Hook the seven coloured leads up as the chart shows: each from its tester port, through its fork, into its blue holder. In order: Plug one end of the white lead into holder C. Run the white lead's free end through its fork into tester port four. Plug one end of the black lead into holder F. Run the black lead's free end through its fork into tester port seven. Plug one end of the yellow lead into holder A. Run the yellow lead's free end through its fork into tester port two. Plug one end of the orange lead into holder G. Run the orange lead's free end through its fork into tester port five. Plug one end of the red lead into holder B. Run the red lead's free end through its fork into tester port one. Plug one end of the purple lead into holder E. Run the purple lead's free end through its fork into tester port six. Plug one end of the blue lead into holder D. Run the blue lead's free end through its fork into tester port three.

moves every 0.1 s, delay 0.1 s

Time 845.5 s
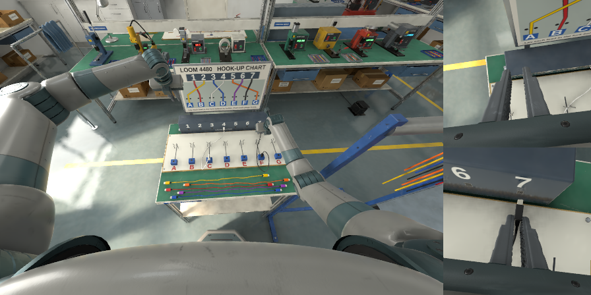C555 R564691416498587550600500505011e580633298 L440622415497588547600500506019e379562325 E500554

R498495505
R498496505
R499497506
R500498506
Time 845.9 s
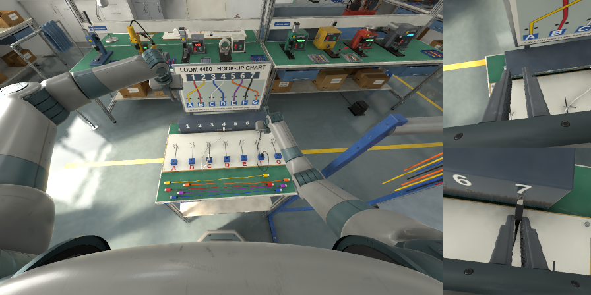C555 R563690418498587550600500505011e579632299 L440622415497588547600500506019e379562325 E500554

R500499507
R500498508
R500498509
R500498511
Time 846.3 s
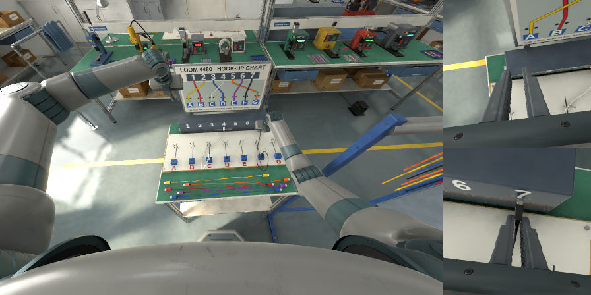C555 R563690420498587549600500506011e578631302 L440622415497588547600500506019e379562326 E500554

R500498510
hold
hold
hold
R501498501
